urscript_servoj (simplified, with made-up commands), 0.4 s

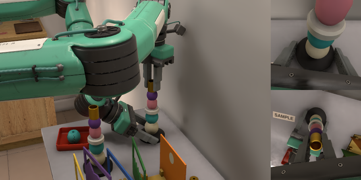R joints 96 22 -94 84 -84 90 -145, 641 -63 171, -1 0 -100, 46 -89 0, 23. L joints 93 4 -126 99 24 -67 -61, 638 -64 15, 81 -14 -57, -18 -98 0, 76. Torso joints 488. Camera 344 -905 590, 25 86 -44, 96 -29 -2
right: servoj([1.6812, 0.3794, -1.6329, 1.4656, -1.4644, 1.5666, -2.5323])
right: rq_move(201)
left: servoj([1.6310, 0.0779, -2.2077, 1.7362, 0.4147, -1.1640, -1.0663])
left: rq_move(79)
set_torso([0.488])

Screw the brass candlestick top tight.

right: servoj([1.6953, 0.3789, -1.6563, 1.4665, -1.4495, 1.5496, -1.5566])
right: rq_move(255)
left: servoj([1.6298, 0.0779, -2.2080, 1.7350, 0.4156, -1.1629, -1.0670])
left: rq_move(101)
set_torso([0.489])
